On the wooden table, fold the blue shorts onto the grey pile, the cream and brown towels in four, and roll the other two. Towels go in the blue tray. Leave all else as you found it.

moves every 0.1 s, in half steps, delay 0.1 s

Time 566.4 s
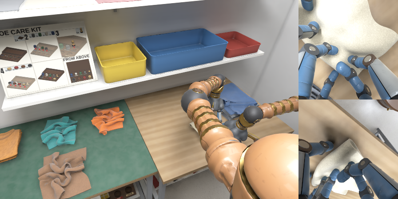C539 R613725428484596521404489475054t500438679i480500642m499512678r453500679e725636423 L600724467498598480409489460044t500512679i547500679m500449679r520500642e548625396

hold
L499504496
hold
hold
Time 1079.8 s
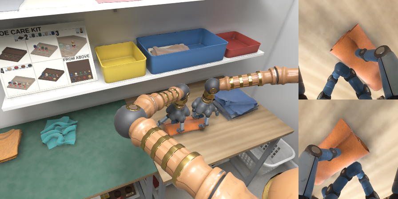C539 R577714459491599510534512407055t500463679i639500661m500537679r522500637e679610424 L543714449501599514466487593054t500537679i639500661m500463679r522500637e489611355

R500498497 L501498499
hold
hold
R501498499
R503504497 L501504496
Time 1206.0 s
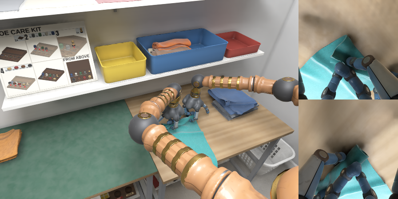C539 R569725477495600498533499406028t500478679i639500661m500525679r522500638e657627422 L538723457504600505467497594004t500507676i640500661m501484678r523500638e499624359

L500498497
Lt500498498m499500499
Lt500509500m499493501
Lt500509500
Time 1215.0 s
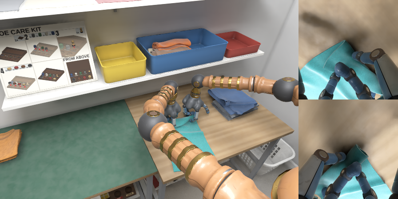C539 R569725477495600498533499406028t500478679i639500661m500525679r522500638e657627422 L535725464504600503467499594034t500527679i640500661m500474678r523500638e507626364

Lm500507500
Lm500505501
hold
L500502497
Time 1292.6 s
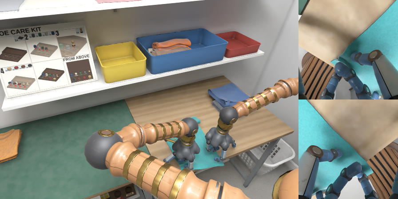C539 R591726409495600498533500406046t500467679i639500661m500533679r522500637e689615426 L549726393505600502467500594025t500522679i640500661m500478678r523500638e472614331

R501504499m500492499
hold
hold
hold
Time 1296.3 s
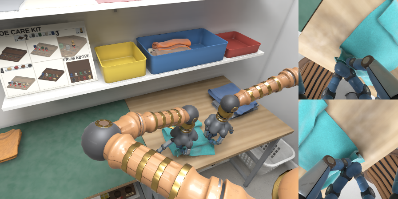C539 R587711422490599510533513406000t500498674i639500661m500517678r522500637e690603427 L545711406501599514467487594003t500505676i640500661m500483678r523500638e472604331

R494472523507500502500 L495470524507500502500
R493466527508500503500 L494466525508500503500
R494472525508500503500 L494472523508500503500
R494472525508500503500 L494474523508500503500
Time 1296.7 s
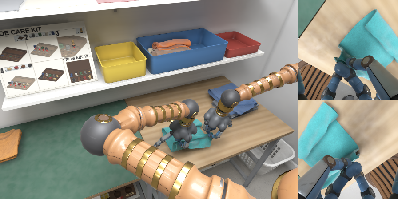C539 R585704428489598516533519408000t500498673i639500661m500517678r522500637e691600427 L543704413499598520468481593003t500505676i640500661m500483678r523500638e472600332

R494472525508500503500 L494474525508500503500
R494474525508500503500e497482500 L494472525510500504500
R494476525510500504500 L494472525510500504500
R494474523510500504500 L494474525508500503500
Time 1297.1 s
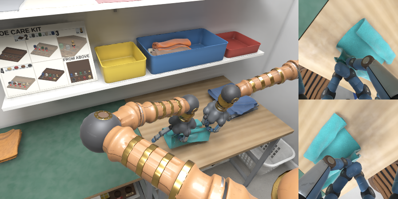C539 R583698435487597522532525409000t500499673i639500661m500517678r522500637e691595427 L541698419496597526468474591003t500505676i640500661m500483678r523500638e472597332

R494474523508500503500m500487493 L494476525511500503500
R494474525508500503500 L494474525511500503500
R494474525510500504500 L494474525510500504500
R494474525511502503500m500486492 L494474525510500504500
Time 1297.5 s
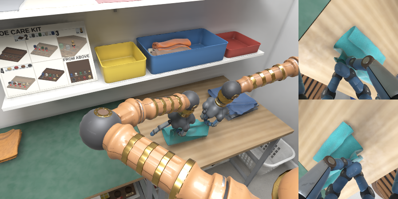C539 R581693441484594529532532411000t500500672i639500661m500514677r522500637e691592426 L540693425494594533469467589003t500505676i640500661m500483678r523500638e472595332

R494474525511502503500 L494474523508500503500
R493474524510500504500 L493472524510500502500
R494474525508498503500 L494472525511500503500e504486504
R494474525508500503500e496486499 L494474525510500504500e506488509
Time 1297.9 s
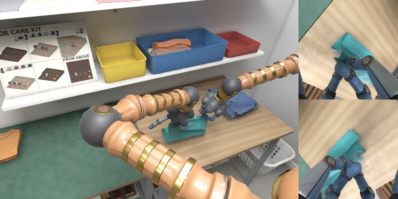C539 R579687447482592536530540413000t500500672i639500661m500513677r522500637e692590426 L538687431492592539470460587003t500505676i640500661m500483678r523500638e473593333

R495476521510500504500 L494476523508500503500e506494506
R498484513 L496484513506500503500e504502507
Le503506506
L501498499
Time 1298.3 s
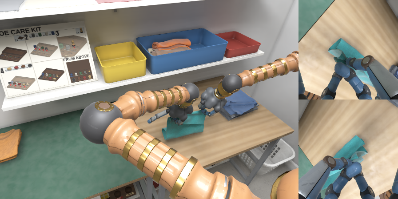C539 R578683452480589541530545416000t500500672i639500661m500513677r522500637e692587426 L536682436490589544471455584003t500505676i640500661m500483678r523500638e473590333

hold
L501496499
hold
hold
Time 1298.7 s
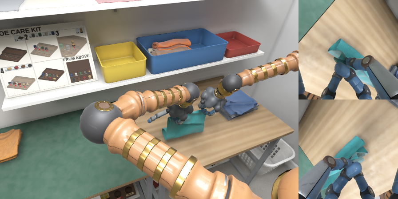C539 R578683452480589541530545416000t500500672i639500661m500513677r522500637e692587426 L536682437490589544471455584003t500505676i640500661m500483678r523500638e473590333

hold
hold
hold
hold
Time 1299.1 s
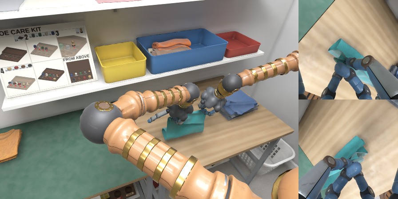C539 R578683452480589541530545416000t500500672i639500661m500513677r522500637e692587426 L536682436490589544471455584003t500505676i640500661m500483678r523500638e473590333

hold
hold
hold
hold
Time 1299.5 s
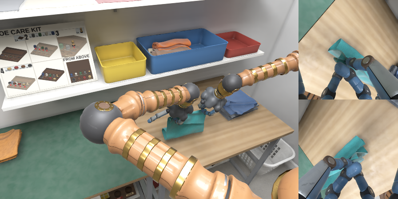C539 R578683452480589541530545416000t500500672i639500661m500513677r522500637e692587426 L536682436490589544471455584003t500505676i640500661m500483678r523500638e473590333

hold
hold
R498490507 L500492506
R496484513 L496484513
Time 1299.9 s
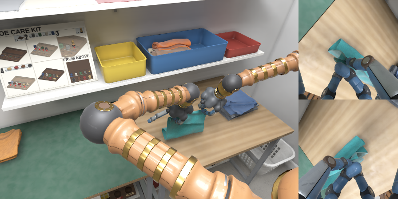C539 R578683452480589541530545416000t500500672i639500661m500513677r522500637e692587426 L536683436490589544471455584003t500505676i640500661m500483678r523500638e473590333

R496482516 L496480516
R494482514 L496482516
R494482514 L496482516
R497482514 L496482513
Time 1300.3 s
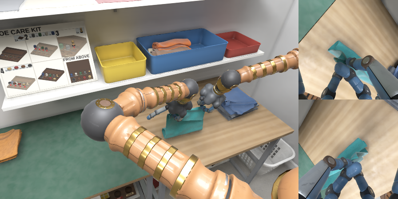C539 R577679456480589541530545416000t500500672i639500661m500513677r522500637e691585426 L535679440490589544471455584003t500505676i640500661m500483678r523500638e474589334

R498488507 L498488507
hold
hold
hold
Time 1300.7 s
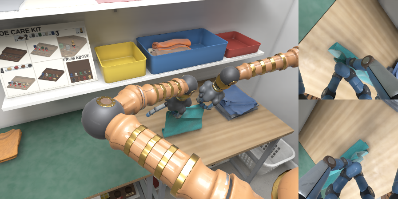C539 R576677458480589541530545416000t500500672i639500661m500513677r522500637e691585426 L534677442490589544471455584003t500505676i640500661m500483678r523500638e475588335

hold
hold
hold
hold
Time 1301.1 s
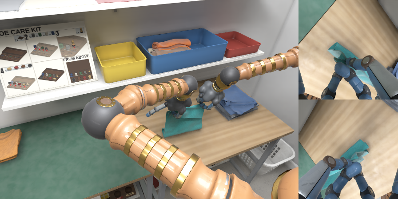C539 R576677458480589541530545416000t500500672i639500661m500513677r522500637e691585426 L534677442490589544471455584003t500505676i640500661m500483678r523500638e475588335

hold
hold
hold
hold
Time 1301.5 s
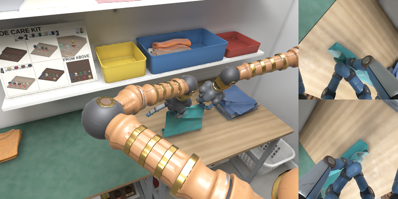C539 R576677458480589541530545416000t500500672i639500661m500513677r522500637e691585426 L534677442490589544471455584003t500505676i640500661m500483678r523500638e475588335

hold
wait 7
R501488501
R500482506503500500500 L500500500503500500500
R497488514508500503500 L497502508510500502500
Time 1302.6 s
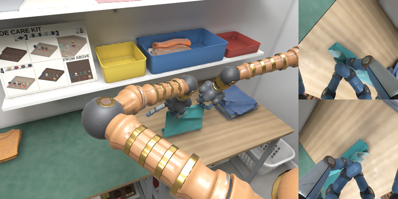C539 R576676458480589541530545416000t500500672i639500661m500513677r522500637e691584426 L534677442490589544471455584003t500505676i640500661m500483678r523500638e475588335

R494498520517500506500 L496504518517500506500
R494506525521500507500 L494504523521500507500
R494508525521500507500e493516501 L494506523521500507500e500518506
R494512520518500507500e491516503 L496512518517500506500m500513494e503524506
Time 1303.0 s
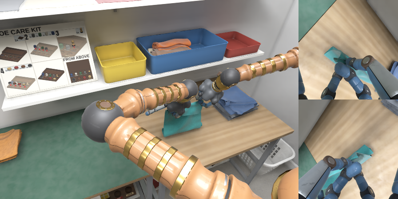C539 R575675463477583550528555421000t500500672i639500661m500513677r522500637e691585426 L533678446487583554473445579003t500505676i640500661m500483678r523500638e474591334

R496518516513500504500e491526503 L498518516513500504500e501532510
R496522516510500504500e490530504 L497520514511500503500m500513493
R496524516510500504500e490532504 L496520516511500503500m500514493
R496522516511500503500e490532504 L496522516511500503500
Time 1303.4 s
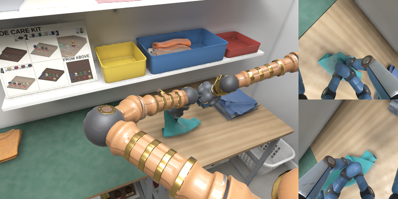C539 R573679468474577558526564428000t500500672i639500661m500513677r522500637e690589426 L532682451484577562475436573003t500505676i640500661m500483678r523500638e474596335

R496522516511500503500e494532503 L496520516511500503500
R497522517510500504500e493532501 L497522514510500504500
R497522517510500504500 L497522514510498504500
R496520516508500503500 L497520514508498503500
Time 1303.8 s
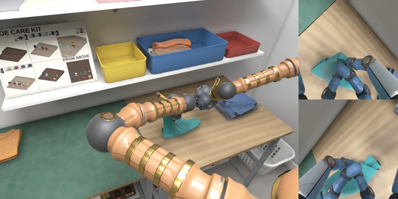C539 R572685473472572564524570433000t500500672i639500661m500513677r522500637e688595427 L530687455482572567477430568002t500506676i640500661m500484678r523500638e475603336

R496524513 L497520514
R498526513503500503500 L496522513504500501500
R498524513503500503500 L497522511
R497524511504500501500 L498524510504500501500
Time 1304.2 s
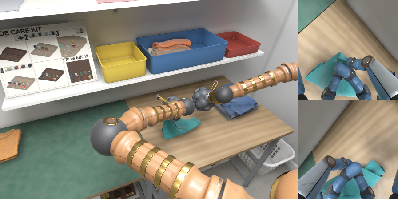C539 R570690476471568567523573435000t500500672i639500661m500513677r522500637e687601427 L529692459481569570477427565002t500506676i640500661m500484678r523500638e476609337

R496524513 L497522511
R496524513503500500500 L497522511
R498524513 L497522511504500501500
R497524511503500503500 L497522511
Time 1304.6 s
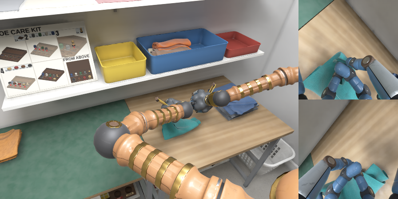C539 R569696480470567568523574437000t500500672i639500661m500513677r522500637e685606427 L528698462480567571477426564002t500506676i640500661m500484678r523500638e477614338

R497522511 L497520511
R500512506503500500500 L500512506503500500500
hold
R501498499
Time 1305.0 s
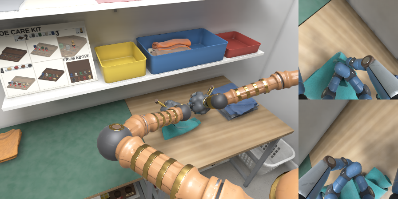C539 R568701482470566569522575438000t500500672i639500661m500513677r522500637e684610427 L528702465480566573478425562002t500506676i640500661m500484678r523500638e478618339

hold
hold
hold
R499508504 L497508506499500501500
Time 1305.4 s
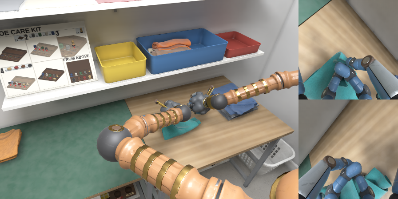C539 R568701483470565569522576438000t500500672i639500661m500513677r522500637e684610427 L527702464480565573478424562002t500506676i640500661m500484678r523500638e478618339

R497518511497500500500 L496518513497500500500
R496522516 L497522514
R496522516497500500500 L498520513499500499500
R496522513 L498520513
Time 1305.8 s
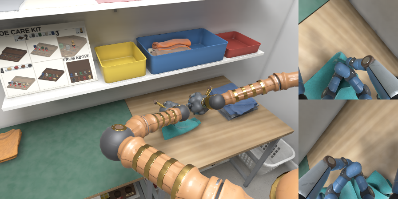C539 R567705486470567568522574437000t500500672i639500661m500513677r522500637e683612427 L526706467480567572478426563002t500506676i640500661m500484678r523500638e480619340

R498520513499500499500 L496518513497500500500
R497522514499500499500 L496518513
R497520514497500500500 L497518514499500499500
R497520514497500500500 L498520513
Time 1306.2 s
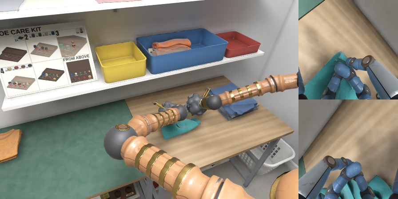C539 R566711489471568567523573436000t500500672i639500661m500513677r522500637e680615427 L525711471480568570477427564002t500506676i640500661m500484678r523500638e482621343

R497520514497500500500 L498520513497502500500
R496522513496500499500 L496520513496500499500
R496522516496500499500 L497520514496500499500
R496522516496500499500 L497520514496500499500
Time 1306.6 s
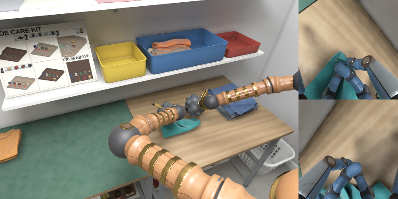C539 R565716493471570565523571434000t500500672i639500661m500513677r522500637e677618426 L524716474481570569476429566002t500506676i640500661m500484678r523500638e485623345

R497520514494500497500 L494520514494500497500
R497520514494500497500 L496520513493500498500
R496520513496500499500 L498518513494500500500
R500512506497500500500 L498510507
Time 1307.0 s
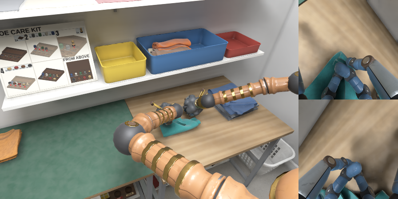C539 R564722496473574562525568431000t500500672i639500661m500513677r522500637e672620426 L523721478482574565476433570002t500506676i640500661m500484678r523500638e488624349

R503502500 L500502500
hold
hold
R503472494496500499500 Lm500514492
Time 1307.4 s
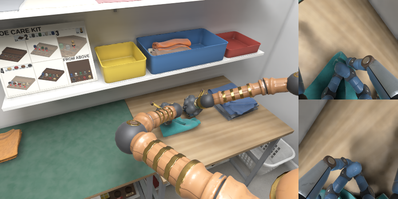C539 R564723497473574561525567430000t500500672i639500661m500513677r522500637e671621425 L523722478483574565476433570002t500506676i640500661m500484678r523500638e489624350

R506448489492500497500
R506438486492500497500e501448507
R506440483492500497500
R510440476486500494500
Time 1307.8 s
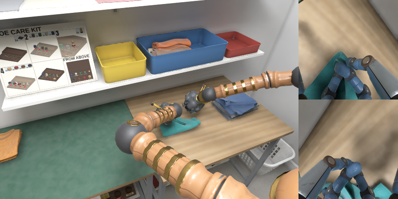C539 R565713495474577558526563427000t500500672i639500661m500513677r522500637e673613427 L523722478483574565476433570002t500506676i640500661m500484678r523500638e489624350

R513442465479500493500
R515444461475500491500
R515444461475500491500
R513444459475500491500
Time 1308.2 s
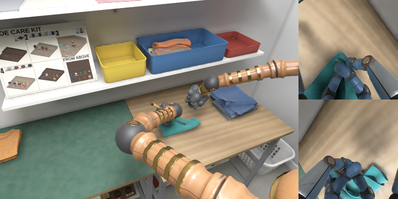C539 R568701487478586545528550418000t500500672i639500661m500513677r522500637e676602427 L523722478483574565476433570002t500506676i640500661m500484678r523500638e489625350

R513446462477500491500e496466499
R509466475486498494500
hold
R501498499
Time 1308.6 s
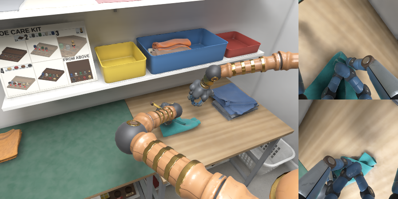C539 R570692480482592534531538413000t500500672i639500661m500513677r522500637e678594427 L523722478483574565476433570002t500506676i640500661m500484678r523500638e489625350

hold
hold
hold
Rt500488503m500507500
hold
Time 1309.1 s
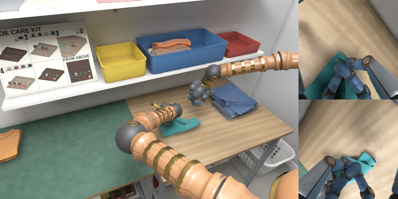C539 R570692480482593534531538413000t500500672i639500661m500513677r522500637e678594427 L523722478483574565476433570002t500506676i640500661m500484678r523500638e489625350

Rt500488503
Rt500488502m500507500
Rt500488502m500507500
Rt500488501m500507500
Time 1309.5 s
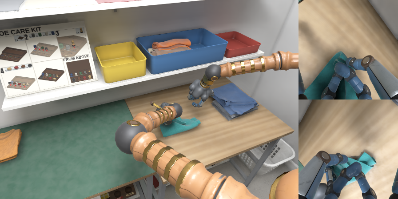C539 R570692480482593534531538413018t500484676i639500661m500521677r522500637e678594427 L523722478483574565476433570002t500506676i640500661m500484678r523500638e489625350

Rt500485502m500509501
Rt500485502m500510501
Rm500510502
Rt500495501
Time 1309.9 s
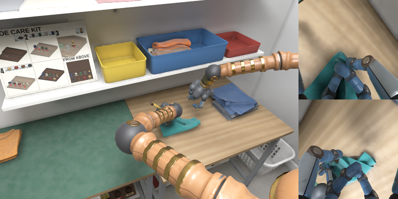C539 R570692480482593534531538413046t500465678i639500661m500532677r522500637e678594427 L523722478483574565476433570002t500506676i640500661m500484678r523500638e489625350

Rm500504501
hold
Lt500505499m500493500
Lt500509500
Lt500509500
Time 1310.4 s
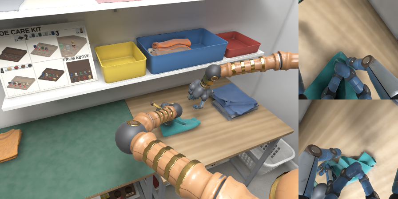C539 R570692480482593534531538413055t500463679i639500661m500537679r522500637e678594427 L523722478483574565476433570003t500506676i640500661m500484678r523500638e489625350

Lt500509499m500491502
Lt500511501m500490502
Lt500514502m500490503
Lt500517504m500489503
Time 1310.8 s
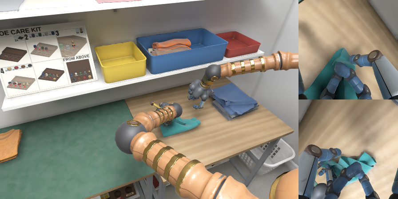C539 R570692480482593534531538413055t500463679i639500661m500537679r522500637e678594427 L523722478483574565476433570018t500519675i640500661m500481676r523500638e489624350

Lt500514503
hold
hold
hold
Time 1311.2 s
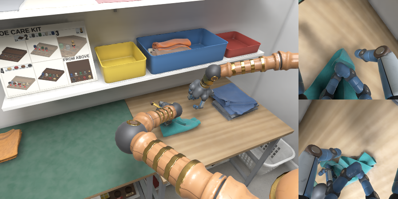C539 R570692480482593534531538413055t500463679i639500661m500537679r522500637e678594427 L523722478483574565476433570038t500537679i640500661m499479676r523500638e489624350

L500480494499500499500
L499458490496500499500
L499448490
R501498496 L496446490496500499500
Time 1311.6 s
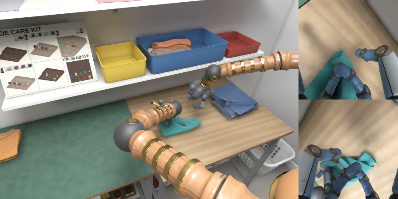C539 R570692480482593534531538413055t500463679i639500661m500537679r522500637e678594427 L523718477483576563475435571046t500537679i640500661m499472678r523500638e488621350

R496500487493502498500 L486450474489500497500
R492504477487502496500 L475452460483500494500
R490504473487500496500 L471454453480500491500e479438481
R489504472487498496500 L467454452479500493500
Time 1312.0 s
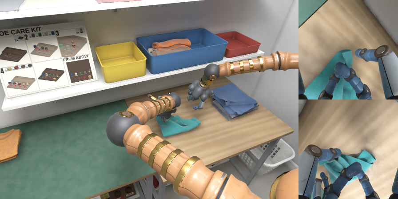C539 R569693478484594529531533411055t500463679i639500661m500537679r522500637e676595427 L520707472485580558473440576048t500538679i640500661m499470679r523500638e483610346

R490506473486500494500 L469454452479500493500
R489510472484500496500 L469460452479500493500
R481518469480500497500 L467468454480502494500
R475530463475500497500 L462476456480502494500
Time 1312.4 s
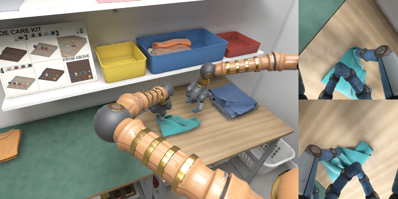C539 R567695472487597519532522408055t500463679i639500661m500537679r522500637e671596427 L513698461489589545470454584048t500538679i640500661m499470679r523500638e478598340

R472534460473500498500 L460482456482500493500
R471536459472500500500 L461482457483500494500
R472536460472498500500 L461482457483500494500e492490486
R476532462475498497500e446546485 L465482459484500496500
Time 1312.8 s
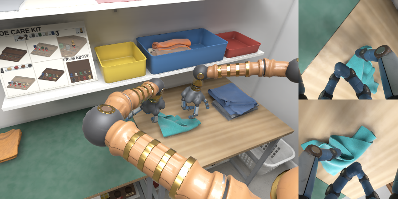C539 R560702463489599498533502405055t500463679i639500661m500537679r522500637e663606426 L504694451494594533469466589048t500538679i640500661m499470679r523500638e474594334

R488518476484500498500e462524490 L481488474489500497500
R497502491 L494492491496500499500
hold
L503498500
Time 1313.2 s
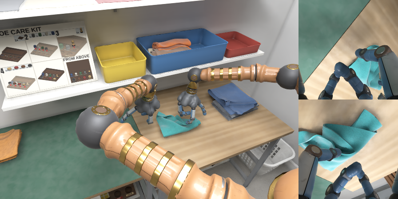C539 R556707457490598485533489406055t500463679i639500661m500537679r522500637e656612424 L499692445497596526468474591048t500538679i640500661m499470679r523500638e472592331

hold
hold
Rr493500511
Rr491500512
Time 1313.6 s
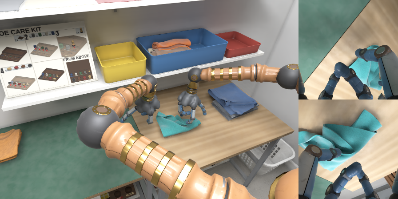C539 R556707457490598486533490406055t500463679i639500661m500537679r522500637e656612424 L499692445497597526468474591048t500538679i640500661m499470679r523500638e472592331

Rr491500512
Rr490500512
Rr489500511
Rr489500511
